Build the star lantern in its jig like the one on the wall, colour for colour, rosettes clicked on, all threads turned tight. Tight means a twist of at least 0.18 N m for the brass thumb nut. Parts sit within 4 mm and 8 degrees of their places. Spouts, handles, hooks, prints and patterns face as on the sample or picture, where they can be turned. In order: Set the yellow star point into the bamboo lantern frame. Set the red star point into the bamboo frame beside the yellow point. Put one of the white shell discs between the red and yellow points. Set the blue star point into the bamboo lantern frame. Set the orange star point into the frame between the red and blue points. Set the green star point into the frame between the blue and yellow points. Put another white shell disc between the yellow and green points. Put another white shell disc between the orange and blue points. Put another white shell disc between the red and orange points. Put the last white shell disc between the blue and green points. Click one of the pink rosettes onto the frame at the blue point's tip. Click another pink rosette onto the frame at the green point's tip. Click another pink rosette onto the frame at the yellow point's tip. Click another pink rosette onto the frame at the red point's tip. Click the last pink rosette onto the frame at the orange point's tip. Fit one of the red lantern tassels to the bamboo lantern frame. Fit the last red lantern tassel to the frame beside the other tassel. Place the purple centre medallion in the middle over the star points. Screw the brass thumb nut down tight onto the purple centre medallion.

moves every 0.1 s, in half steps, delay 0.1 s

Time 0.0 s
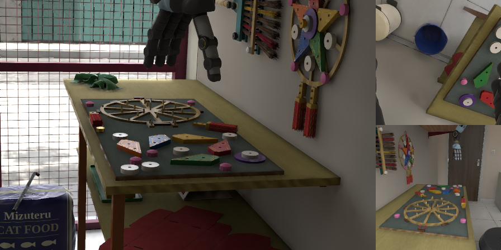C514 R503551571500600500439500580152t500408676i530590678m500590678r470590678e429394584

hold
Ri500503499r500503499
Ri500513494r500513494
Ri500520490r500520490
Ri500528482r500528482
Ri500522485r500522485
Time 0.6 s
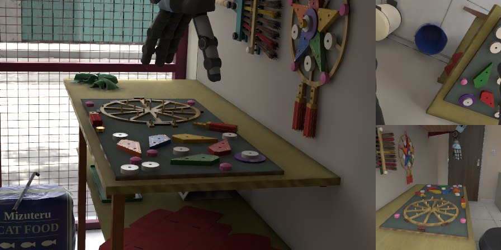C514 R503551571500600500439500579152t500408676i530609669m500590678r470609669e429394584

Ri500515489r500515489
Ri500507494r500507494
hold
Ri500501499r500501499
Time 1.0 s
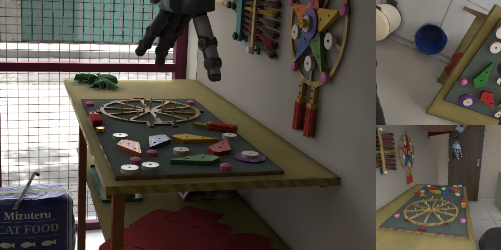C514 R503551571500600500439500579152t500407676i530622660m500590678r470622660e429394584

R500502500t500504500m500497500
R500506500t500507500m500493500
R500506500t500510500m500490500
Rt500511500m500490500
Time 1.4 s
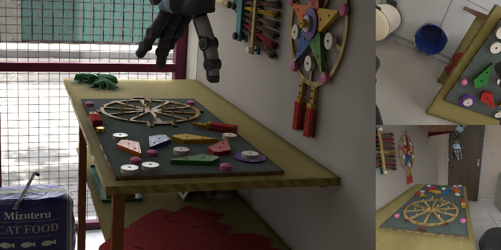C514 R503552571500600500439500579146t500414676i530622659m500583679r470622659e429394584

Rt500510499m500490499
Rt500508499m500489499
Rt500506499m500489499
Rt500506500m500490500
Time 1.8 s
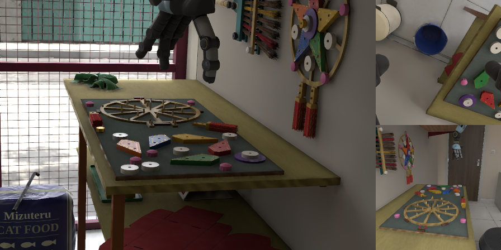C514 R503552571500600500439500579121t500425676i530622659m500569678r470622659e429394584

Rt500507500m500490500
Rt500508500m500489500
Rt500508500m500488500
Rt500509500m500488500
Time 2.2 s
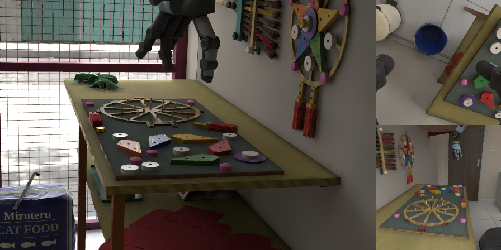C514 R503552571500600500439500579101t500432676i530622659m500557678r470622659e429394584

Rt500509500m500488500
R499506502t500509500m500488500
R499514502t500509500m500488500e500514500
R500526500t500509500m500488500e500526500
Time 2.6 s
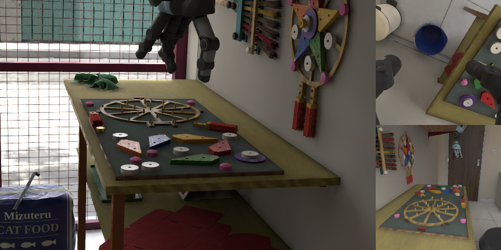C514 R503553572500600500439500579078t500442676i530623659m500543678r470623659e430396584

R498536499t500509500m500495500e500538500
R500546500t500509500m500495500e502544501
R500554500t500511500e503550499
R500552500t500512500e503550499
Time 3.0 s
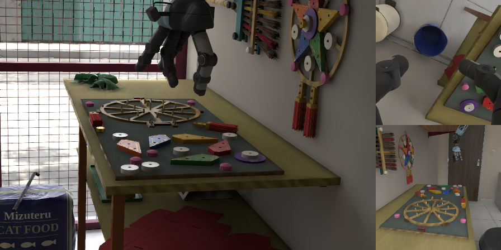C514 R503563571500600500439500579060t500452676i530623659m500535678r470623659e430404584

R498546499t500512500e500546500
R497542501t500504499i500501499m500492499r500501499e498544499
R499542502t500511497i500498501m500479494r500498501e500544500
R500544500t500520494i500495504m500468488r500495504e500544500
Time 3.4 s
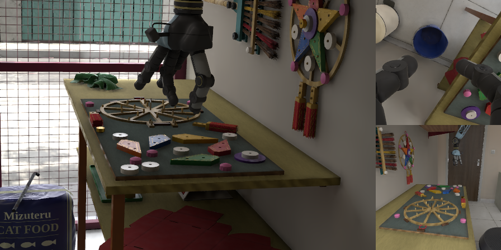C514 R503572571500600500439500579042t500462675i530621660m500527676r470621660e430414583

R500546500t500502501i500505496m500507502r500505496e502546501
R500544500t500496502i500507494r500507494e500544500
R500542500i500510492r500510492e500544500
R500544500i500505496r500505496e500544500
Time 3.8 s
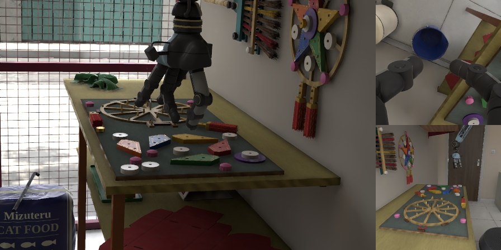C514 R503581571500600500439500579042t500465675i530623659m500531678r470623659e430423584

R500542500e498542499
R499540502e498542499
R500542500e499542502
R499544502e500544500
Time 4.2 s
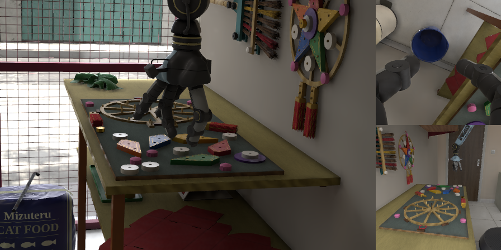C514 R503590571500600500439500579047t500464676i530625657m500534678r470625657e430432584

R500542500e500542500
R498540499e500542500
R500540500e499542502
R500538500e497540501
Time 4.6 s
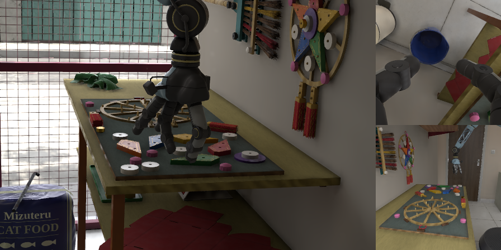C514 R503598571500600500439500580047t500464676i530625657m500534678r470625657e430440584

R500528500e495532502
R500516500e496518500
hold
hold
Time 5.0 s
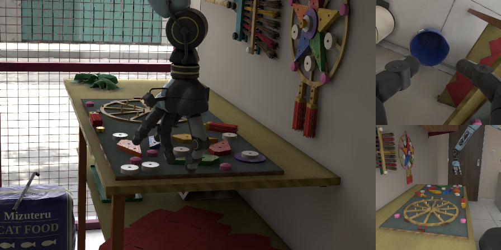C514 R503602571500600500439500579047t500464676i530625657m500534678r470625657e429445584

hold
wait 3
R500498500
Re495502502
hold
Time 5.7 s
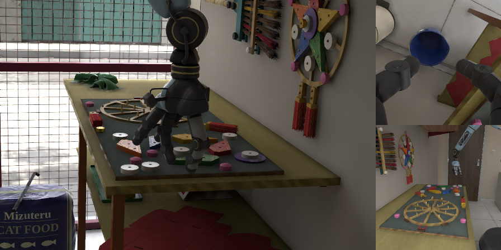C514 R503602571500600500439500579047t500464676i530625657m500534678r470625657e429445584

R497500501e492508503
Re490508502
Re488512503
Re488510503
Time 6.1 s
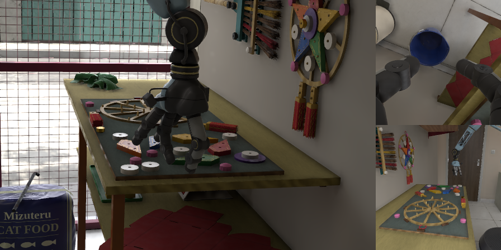C514 R503602571500600500439500580047t500464676i530625657m500534678r470625657e427446584

Re487512505
Re485514504
Re484518506
Re482518505
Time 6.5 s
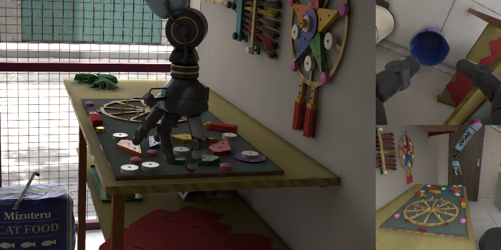C514 R503602571500600500439500579047t500464676i530625657m500534678r470625657e424449585

Re482518505
Re482518505
Re482520505
Re481522507
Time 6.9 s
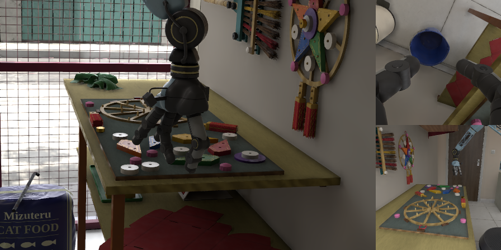C514 R503602571500600500439500579047t500464676i530625657m500534678r470625657e420453586

Re481522507
Re483522508
Re483522508
Re483524508
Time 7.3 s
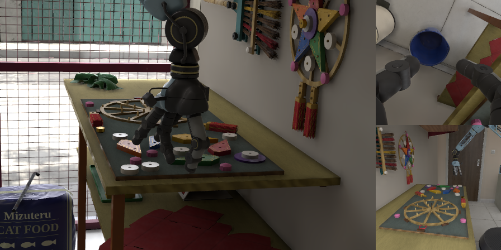C514 R503602571500600500439500579047t500464676i530625657m500534678r470625657e417457588

Re481526507
Re481526507
Re483526508
Re483526508
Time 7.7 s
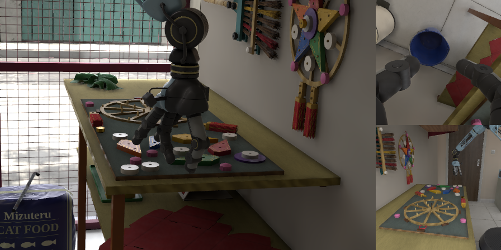C514 R503602572500600500439500579047t500464676i530625657m500534678r470625657e413462590

Re486526507
Re489522506
R500502500e491518505
Re494514504
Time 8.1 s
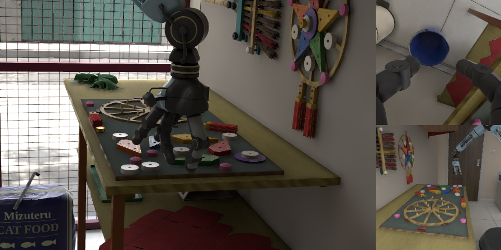C514 R503602571500600500439500579047t500464676i530625657m500534678r470625657e410466591

Re495512502
hold
R500502500e497508501
hold
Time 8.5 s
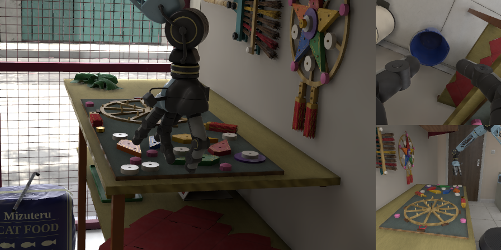C514 R503602571500600500439500579047t500464676i530625657m500534678r470625657e409468591

hold
hold
hold
hold
B507500503
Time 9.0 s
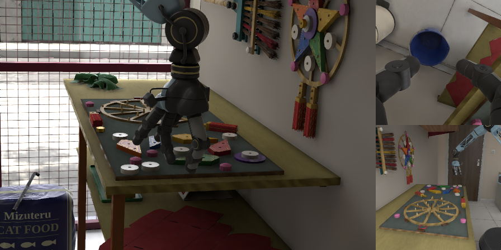C514 R503602571500600500439500579047t500464676i530625657m500534678r470625657e409468591

B521500509
B537501516
B550501522
B556501524
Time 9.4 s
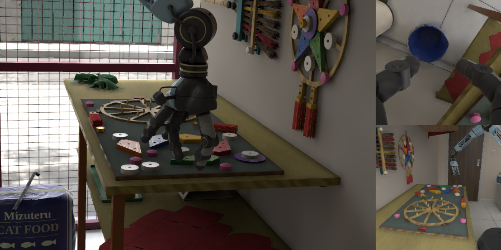C514 R512602583500600500437500577047t500464676i530625657m500534678r470625657e420468603

R500500500 B555501523
B547501521
B533501515
B517500507
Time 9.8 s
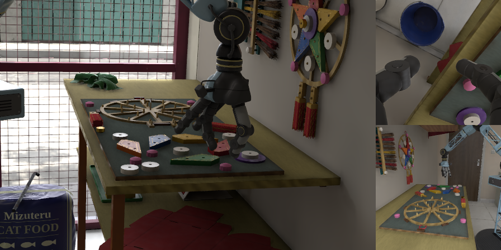C514 R531603609500600500432500573047t500464676i530625657m500534678r470625657e437469621

hold
hold
hold
hold
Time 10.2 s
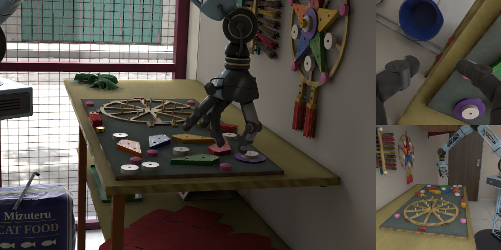C514 R533602611500600500432500573047t500464676i530625657m500534678r470625657e438469621

R499478502
R497458512500502500500
R491454549500510500500
R485470590500518500500
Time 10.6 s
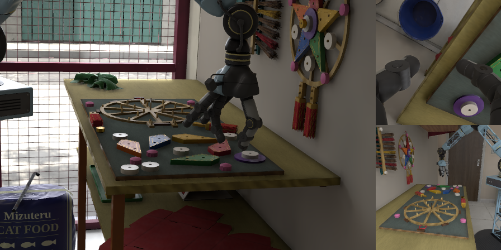C514 R533597612500600500433500574047t500464676i530625657m500534678r470625657e435465624

R482486615500524500500
R480492619500528500500
R481498617499528502500
R480500619499528502500
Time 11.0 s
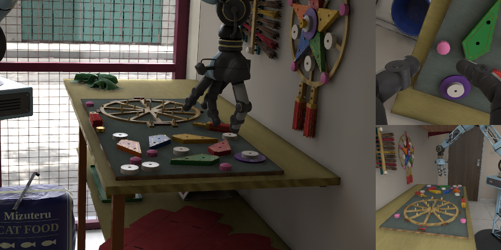C514 R529594635501600500447501585047t500464676i530625657m500534678r470625657e433460637

R480500621500530500500
R479498618502530501500
R481500617502530501500
R481500617502528501500
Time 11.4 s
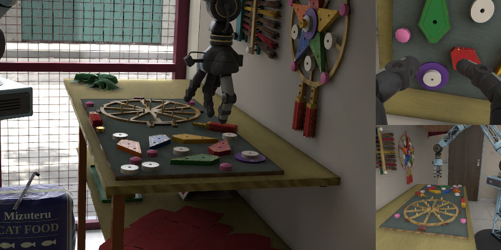C514 R525594659500600500466500594047t500464676i530625657m500534678r470625657e432457650

R480500619500528500500
R479502618500528500500
R481520612500530500500
R484540603500528500500
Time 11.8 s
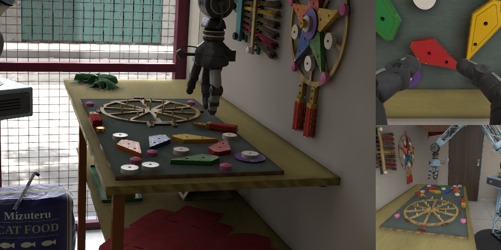C514 R521595683500600500486500599047t500464676i530625657m500534678r470625657e432456662

R487566576502526501500
R492582551502524501500
R495580524501518498500
R497564512501508498500
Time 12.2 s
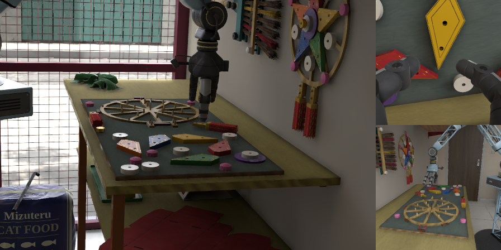C514 R518609697499600500504500600047t500464676i530625657m500534678r470625657e439462670

R497536501
R501512498
hold
R499498502500500500500
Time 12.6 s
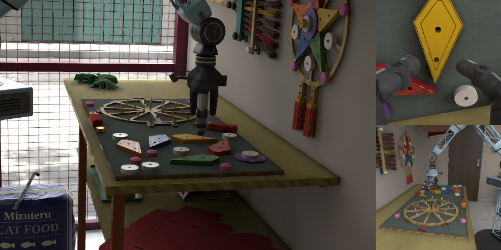C514 R518615698500600500506500600047t500464676i530625657m500534678r470625657e442464671

hold
R502508501
R504520500
R506530501
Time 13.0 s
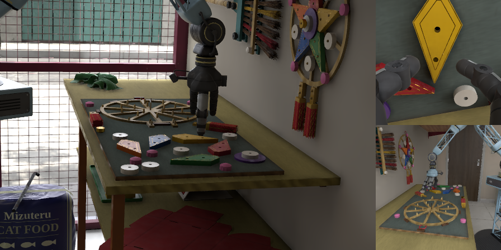C514 R519617698500600500506500600047t500464676i530625657m500534678r470625657e443465671

R504532502
R501528503
R500524500
R500516500
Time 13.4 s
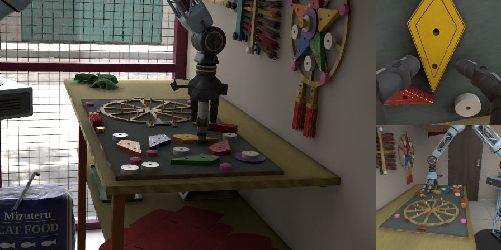C514 R519623698500600500506500600047t500464676i530625657m500534678r470625657e446468672

Rm500501500
hold
hold
R500504500t500503500m500497500
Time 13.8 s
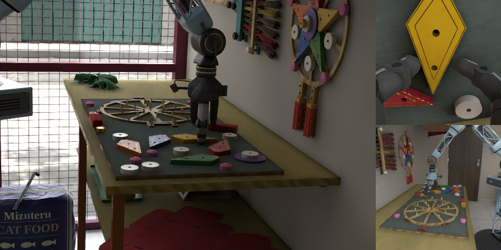C514 R519623698500600500506500600047t500464676i530625657m500534677r470625657e446468672

R501502498t500506500m500494500
Rt500510500m500491500
Rt500512500m500489500
R499502502t500501500m500499500
Rt500510497i500496503m500489497r500496503
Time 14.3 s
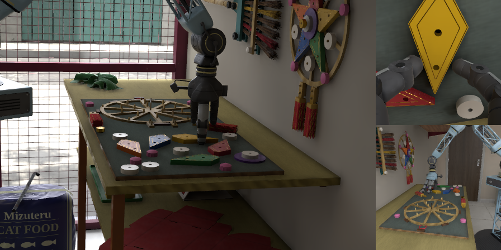C514 R519622698500600499506501600033t500469676i530625657m500526678r470625657e446468672

Rt500518494i500493506m500478492r500493506
Rt500524492i500493506m500470488r500493506
Ri500492506r500492506
R499498502i500492506r500492506
